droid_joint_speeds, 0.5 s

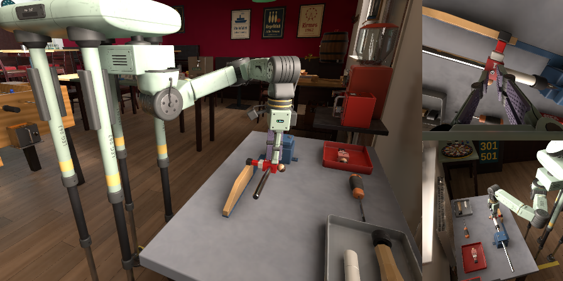R joints -67 101 77 125 74 94 103, 604 16 877, 0 0 -100, -29 96 0, 16. Torso joints 593. Base. Camera 700 -639 1177, -39 85 -36, 91 41 -1

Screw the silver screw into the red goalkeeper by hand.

[-0.08, 0.22, 0.09, 0.03, -0.13, -0.20, -2.17, 0.87, -0.001, 0.000, 0.000, 0.000]
